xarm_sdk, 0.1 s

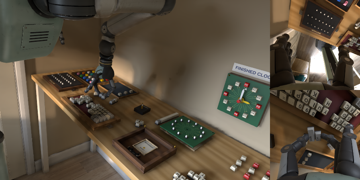R 444 -70 887, 0 3 -100, -23 97 3, 29, tips 0 -25 145, 23 84 143, 0 22 146, -23 84 143. L 477 321 1082, 0 0 -100, 0 -100 0, 126, tips 0 76 145, 23 -74 147, 0 -74 147, -23 -74 147. Base. Camera -318 -627 1317, 82 41 -39, 49 -86 12
right.set_servo_cartesian([444.4, -70.1, 887.0, 178.5, 0.6, -166.8])
right.set_gripper_position(195)
right.move_thumb(0.0, -24.6, 144.6)
right.move_index(23.0, 83.9, 143.1)
right.move_middle(0.0, 22.1, 146.0)
right.move_ring(-23.0, 83.5, 142.7)
left.set_servo_cartesian([476.6, 321.2, 1081.7, 180.0, 0.1, 0.0])
left.set_gripper_position(850)
left.move_thumb(0.0, 75.7, 144.9)
left.move_index(23.0, -74.1, 146.5)
left.move_middle(0.0, -74.1, 146.5)
left.move_ring(-23.0, -74.1, 146.5)
base.move(0.0, 0.0, 0.0)

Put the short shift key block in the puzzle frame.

right.set_servo_cartesian([425.8, -31.8, 887.0, 178.5, 0.5, -152.1])
right.set_gripper_position(96)
right.move_thumb(0.0, -17.0, 142.6)
right.move_index(23.0, 88.7, 139.4)
right.move_middle(0.0, 10.3, 142.3)
right.move_ring(-23.0, 80.1, 144.0)
left.set_servo_cartesian([476.6, 321.2, 1082.0, 180.0, 0.2, 0.0])
base.move(0.1, 0.0, 0.0)
